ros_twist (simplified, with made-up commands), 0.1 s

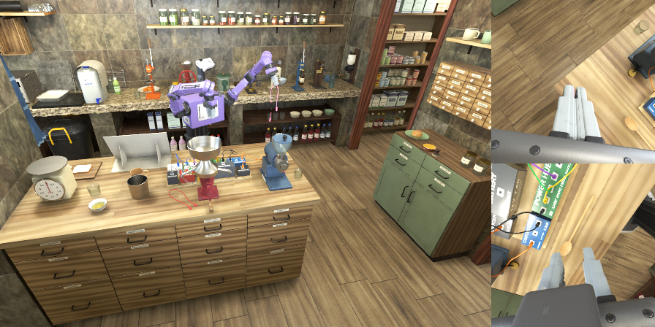R 547 -212 384, -1 6 -100, -98 -20 0, 27. L 547 383 514, 49 14 -86, 28 -96 0, 3. Base. Camera 2125 -1118 1128, -67 52 -53, 60 80 1

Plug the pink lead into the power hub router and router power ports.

right_twist: {linear: {x: 0.000, y: 0.000, z: 0.000}, angular: {x: 0.00, y: 0.00, z: 0.00}}
right_gripper: {position: 0.027}
left_twist: {linear: {x: 0.000, y: 0.000, z: 0.000}, angular: {x: 0.00, y: 0.00, z: 0.00}}
left_gripper: {position: 0.000}
cmd_vel: {linear: {x: 0.000, y: 0.000}, angular: {z: 0.39}}
